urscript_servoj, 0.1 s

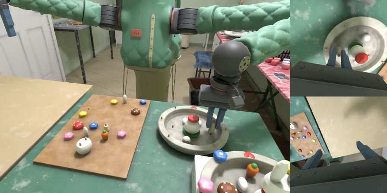R joints 114 52 -94 100 -73 102 -131, 755 -301 296, 0 0 -100, 0 -100 0, 110. L joints 112 62 -116 112 97 -80 48, 712 371 51, 0 0 -100, 2 -100 0, 15. Torso joints 484. Camera 1185 274 406, -83 -21 -51, -25 97 1
servoj([1.9909, 0.9116, -1.6451, 1.7523, -1.2746, 1.7735, -2.2805]) # right
rq_move(0) # right
servoj([1.9561, 1.0848, -2.0260, 1.9521, 1.6888, -1.3956, 0.8386]) # left
rq_move(219) # left
set_torso([0.484])

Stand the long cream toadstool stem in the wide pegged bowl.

servoj([1.9513, 1.0863, -2.0269, 1.9530, 1.6842, -1.3917, 0.8388]) # left
rq_move(235) # left
